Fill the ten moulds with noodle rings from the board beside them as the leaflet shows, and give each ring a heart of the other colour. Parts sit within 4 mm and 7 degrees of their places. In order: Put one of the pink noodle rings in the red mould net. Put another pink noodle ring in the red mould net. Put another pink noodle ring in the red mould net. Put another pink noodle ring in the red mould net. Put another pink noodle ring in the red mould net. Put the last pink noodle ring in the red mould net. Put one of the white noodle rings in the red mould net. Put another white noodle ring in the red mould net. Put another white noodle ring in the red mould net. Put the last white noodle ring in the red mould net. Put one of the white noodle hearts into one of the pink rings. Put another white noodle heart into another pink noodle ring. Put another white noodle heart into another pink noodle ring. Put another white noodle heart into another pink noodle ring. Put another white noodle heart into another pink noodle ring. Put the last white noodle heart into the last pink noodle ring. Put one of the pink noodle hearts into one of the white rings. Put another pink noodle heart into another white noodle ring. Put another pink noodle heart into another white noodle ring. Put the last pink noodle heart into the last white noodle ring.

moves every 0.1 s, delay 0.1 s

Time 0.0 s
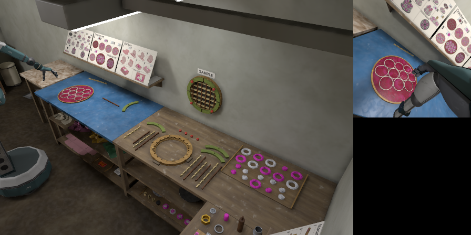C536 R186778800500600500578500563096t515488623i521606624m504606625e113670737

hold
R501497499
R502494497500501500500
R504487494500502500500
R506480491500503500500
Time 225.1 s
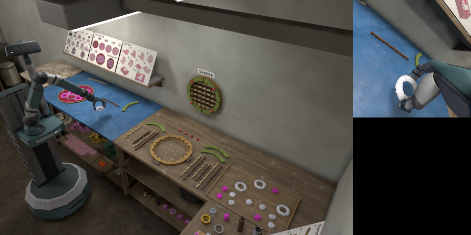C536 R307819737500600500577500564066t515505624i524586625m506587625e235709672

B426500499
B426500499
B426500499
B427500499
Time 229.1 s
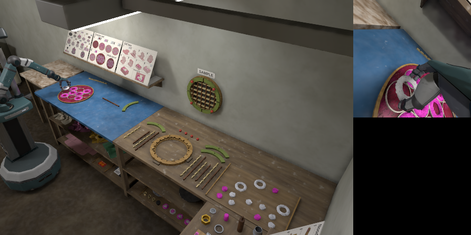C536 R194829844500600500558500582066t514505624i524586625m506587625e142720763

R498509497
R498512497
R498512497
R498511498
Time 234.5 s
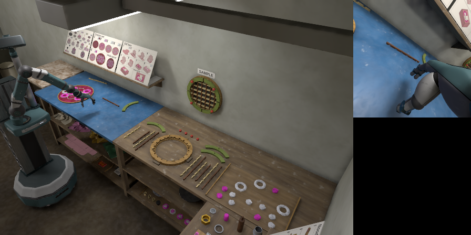C536 R296819736500600500586500551081t515499624i524595625m507594625e214709684

B574500500
B573500500
B571500499
B570500499
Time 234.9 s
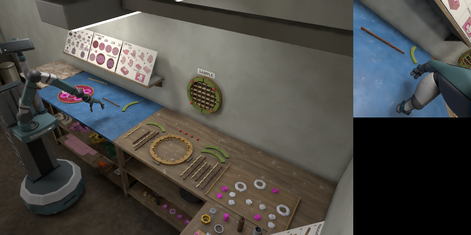C536 R318819719500600500586500550081t515499624i524595625m507594625e240709665

B568500500
B566500500
B563500500
B559500499
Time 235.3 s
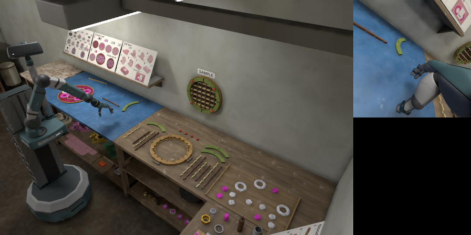C536 R341819701500600500586500550081t515499624i524595625m507594625e262709647

B555500499
B550500500
B545500500
B540500500
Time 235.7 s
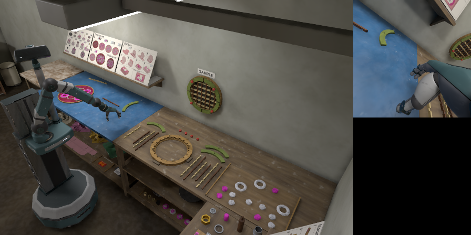C536 R361819685500600500586500550081t515499624i524595625m507594625e280709633

B535500500
B530500500
B524500500
B517500500
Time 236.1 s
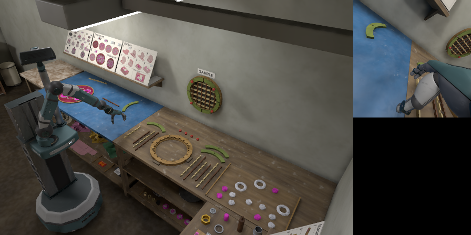C536 R371819678500600500586500550081t515499624i524595625m507594625e291709625

B511500500
hold
B503500500
B507500500
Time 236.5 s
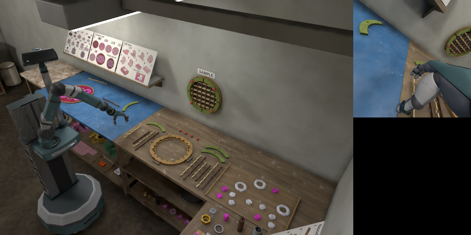C536 R374819675500600500586500550081t515499624i524595625m507594625e293709623

B514500500
R501500499 B520500500
B526500500
B532500500
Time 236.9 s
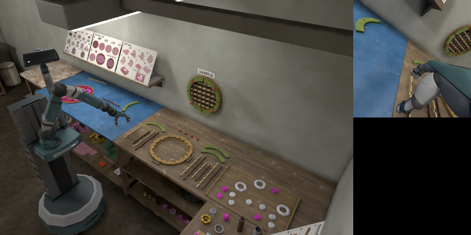C536 R379819671500600500586500550081t515499624i524595625m507594625e299709618

B538500500
B543500499
B548500499
B553500500
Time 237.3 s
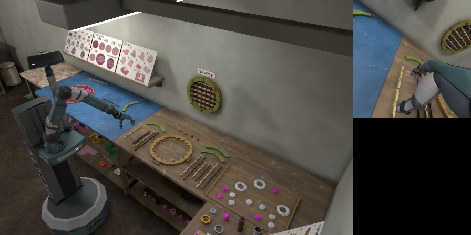C536 R395819659500600500587500550081t515499624i524595625m507594625e314709607

B557500500
B561500500
B564500500
B567500500
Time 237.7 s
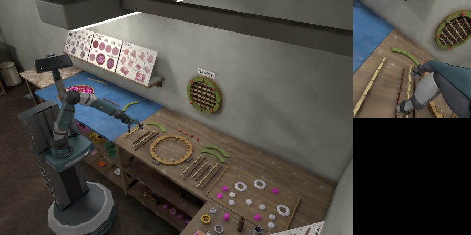C536 R416819643500600500586500550081t515499624i524595625m507594625e335709591

B569500499
B571500499
B572500500
B573500500
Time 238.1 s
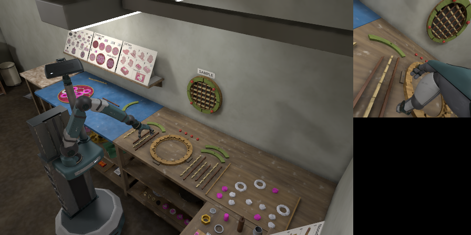C536 R437819626500600500587500550081t515499624i524595625m507594625e359709572

B574500500
B573500500
B572500500
B571500499
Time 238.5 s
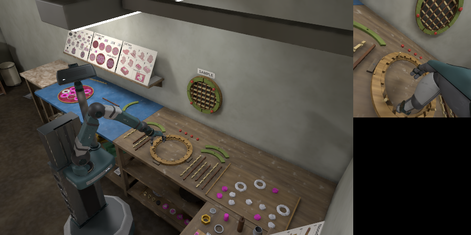C536 R465819604500600500587500550081t515499624i524595625m507594625e384709552

B569500499
B566500500
B563500500
B560500500
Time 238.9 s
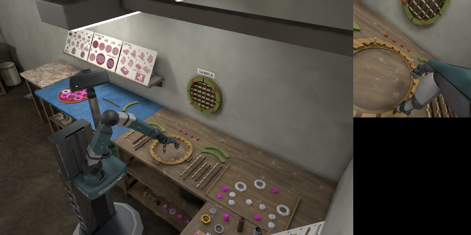C536 R486819588500600500587500550081t515499624i524595625m507594625e407709534

B556500500
B551500500
B546500500
B542500500
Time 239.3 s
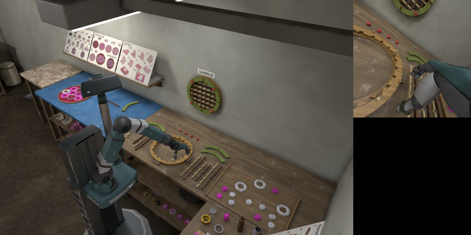C536 R504819573500600500587500550081t515499624i524595625m507594625e425709520

B536500500
B530500499
B524500499
B519500500
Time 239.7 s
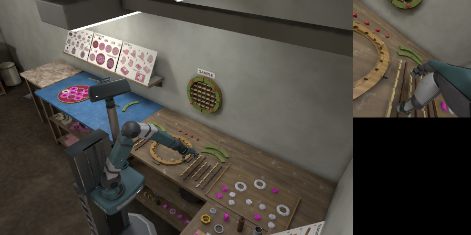C536 R516819564500600500587500550081t515499624i524595625m507594625e435709512

B512500500
B506500500
hold
hold
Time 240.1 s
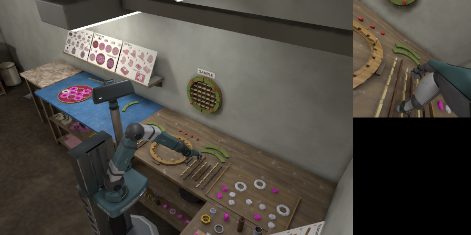C536 R520819561500600500587500550081t515499624i524595625m507594625e438709510

R505500497500501500500
R511501494500502500500
R520502490500503500500
R528502485500505500500
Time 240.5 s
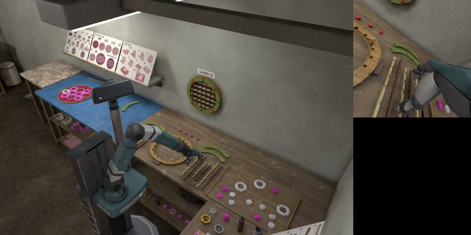C536 R523819560500600500588500548081t515499624i524595625m507594625e441711510

R537502480500507500500
R544503476500508500500
R548503474500508499500
R548503473500507499500
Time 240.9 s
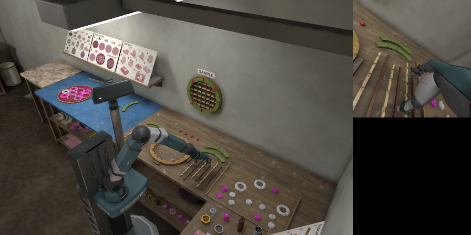C536 R542820550499600500593501537081t515499624i524595625m507594625e451716509

R548503473500507499500
R548504473500507499500
R549504472500507499500
R549503472500506499500
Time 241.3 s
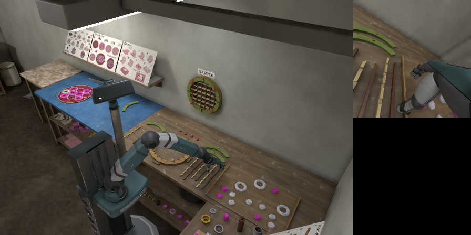C536 R561822541499600500596501529081t515499624i524595625m507594625e463726507

R548503473500506499500
R548504474500506499500
R546505475500505499500
R543506476500504499500
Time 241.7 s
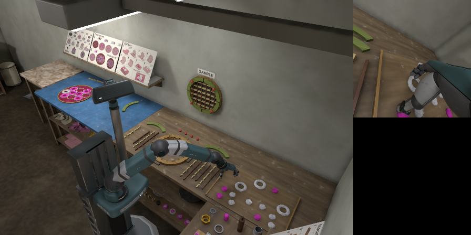C536 R584824529499600500598501519081t515499624i524595625m507594625e475741504

R536507480500504499500
R528508484500503499500
R518508489
R510507494500501499500
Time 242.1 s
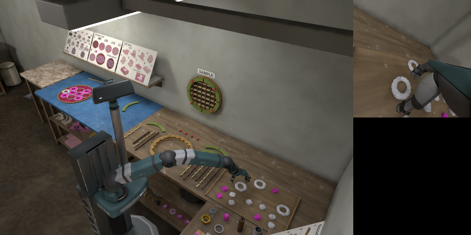C536 R596827523499600500599501515081t515499624i524595625m507594625e483757502

R505504497
hold
R500500500
hold
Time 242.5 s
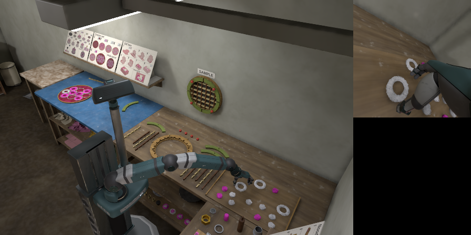C536 R598828522500600500599500514081t515499624i524595625m507594625e484759501

hold
R500501501
R501503503
R501506505500499500500
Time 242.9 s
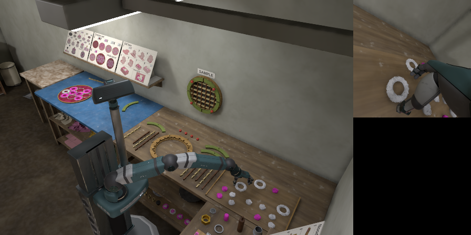C536 R598829523500600500599500515081t515499624i524595625m507594625e484760502

R501509505
R501513505500499500500
R501515505
R501514504
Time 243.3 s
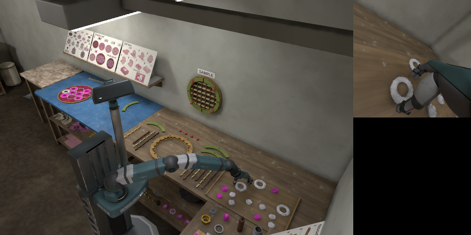C536 R599834525500600500599500516081t515499624i524595625m507594625e485764503

R500512502
R500509501
R500506500
hold
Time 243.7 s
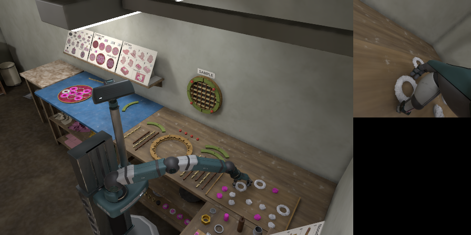C536 R599838526500600500599500516081t515499624i524595625m507594625e486766503

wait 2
Rt500506500i500495500m500495500
hold
Rt500506500i500495500m500495500
Rt500505500i500495500m500495500
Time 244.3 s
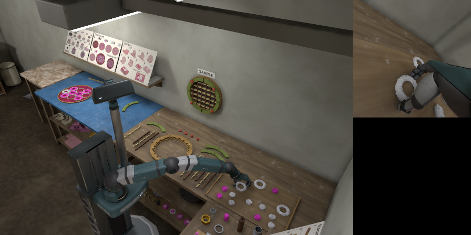C536 R599838526500600500599500516070t515504624i524589625m507589625e486766503

Rt500501500i500499500m500495500
Rt500504500i500498500m500499500
Rt500509500i500497500m500498500
Rt500513500i499495500m500497499
R499497500m500496500
R499491500t501512500i499493500m500494499
R496483502500499500500m500493500
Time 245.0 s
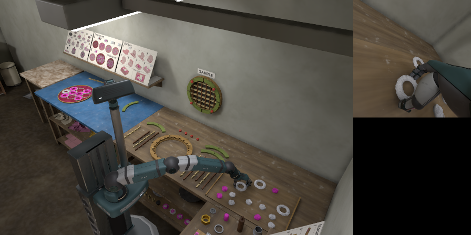C536 R598836526500600500599500516067t515507624i524589625m506589625e485765503

R491475505
R480473511500498500500
R466476518500496500500
R457482523500495500500
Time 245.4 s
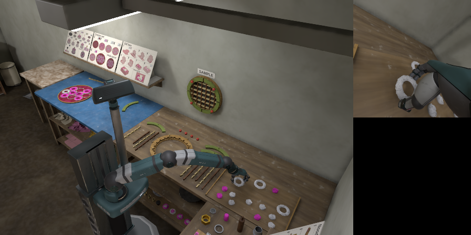C536 R590827530501600500598499519066t515507624i524588625m506588625e479748505

R453487525500495501500
R452492526500495501500
R452494527500494501500
R451496527500494501500
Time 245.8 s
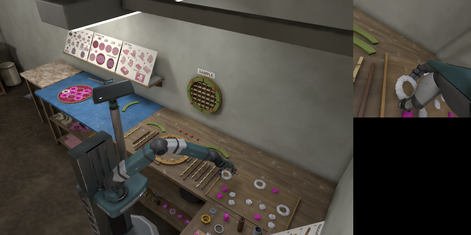C536 R567822542501600500596499528066t515506624i524588625m506587625e466730507

R451497527500493501500
R451497527500493501500
R452497528500493501500
R452497528500492501500
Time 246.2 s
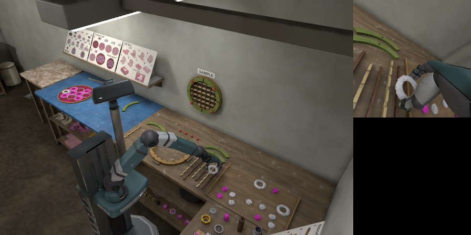C536 R548821551501600500593499537066t515506624i524588625m506587625e454719510

R451497528500492501500
R452496528500492501500
R454497527500492501500
R458498524500492501500
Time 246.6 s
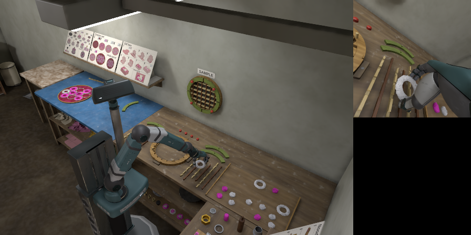C536 R528820561501600500588499548066t515506624i524588625m506587625e443712511

R465498521500493501500
R474498516500495501500
R483499511500497501500
R490500507500498500500
